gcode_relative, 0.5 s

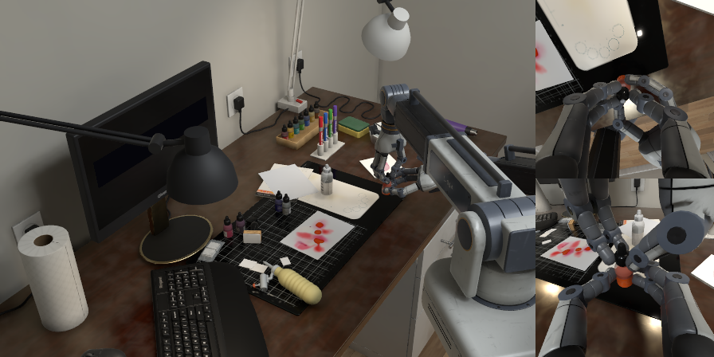R 663 170 83, 39 84 -38, 91 -42 0, 18, tips 0 -18 145, 12 16 146, -12 17 146. L 665 174 117, 1 0 -100, 36 -93 0, 10, tips 0 14 145, 12 -13 146, -12 -13 146. Camera -788 723 1113, 83 -12 -54, -17 -98 -4

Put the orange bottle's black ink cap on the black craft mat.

T1 G91 G1 X0.0 Y0.0 Z0.0 A0.0 B0.0 C0.0 S2.7
T2 G91 G1 X1.7 Y1.1 Z5.5 A-0.5 B-0.2 C40.4 S0.0
